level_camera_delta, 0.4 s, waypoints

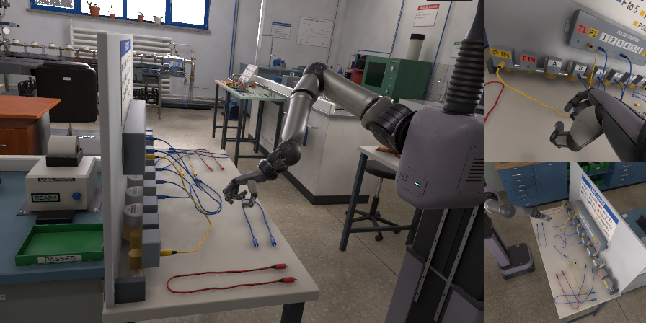R 28 406 813, -18 86 -47, -94 -1 34, 12, tips 14 22 91, 14 57 92, 5 37 62, -8 34 55. Base. Camera 1352, 3 32 95, 99 -10 0

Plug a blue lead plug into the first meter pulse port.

R554558499497445500500t500500500i500501500m500500500r500500500 B500500500
